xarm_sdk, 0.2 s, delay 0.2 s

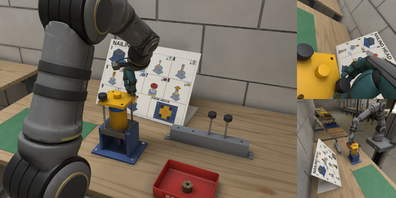R 524 82 221, -1 -2 -100, 76 65 -2, 31, tips 12 18 104, 20 61 105, 5 61 105. Base. Camera -177 -264 605, 82 33 -47, 38 -93 0
arm.set_servo_cartesian([524.2, 81.8, 220.6, -178.9, 0.6, 130.5])
arm.set_gripper_position(324)
arm.move_thumb(12.3, 17.8, 104.2)
arm.move_index(20.3, 61.5, 105.2)
arm.move_middle(5.1, 60.6, 105.2)
base.move(0.0, 0.0, 0.0)

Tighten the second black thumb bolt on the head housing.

arm.set_servo_cartesian([525.3, 83.2, 221.8, -180.0, 0.0, 189.4])
arm.move_thumb(12.1, 17.0, 104.2)
arm.move_index(20.2, 60.7, 105.2)
arm.move_middle(5.1, 60.1, 105.2)
base.move(-0.1, -0.1, 0.0)
